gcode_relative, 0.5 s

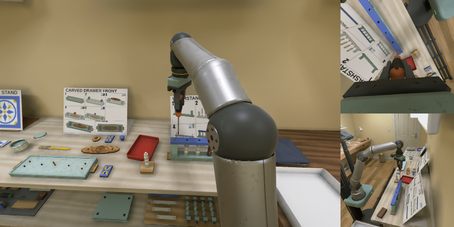R 536 135 319, 0 0 -100, -86 50 0, 31. Camera 23 154 584, 86 3 -52, 4 -100 0

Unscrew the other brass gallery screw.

G91 G1 X0.0 Y13.1 Z0.5 A-0.1 B0.0 C-15.3 S21.8
